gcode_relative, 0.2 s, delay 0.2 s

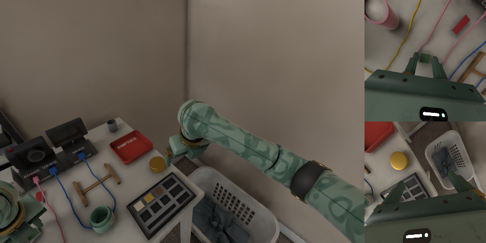R 545 -122 94, 27 6 -96, 18 -98 0, 110. L 455 329 27, 19 20 -96, 72 -70 0, 35. Base. Camera 185 -21 540, 76 -19 -62, -25 -97 0

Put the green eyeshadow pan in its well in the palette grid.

T2 G91 G1 X0.3 Y0.0 Z-3.7
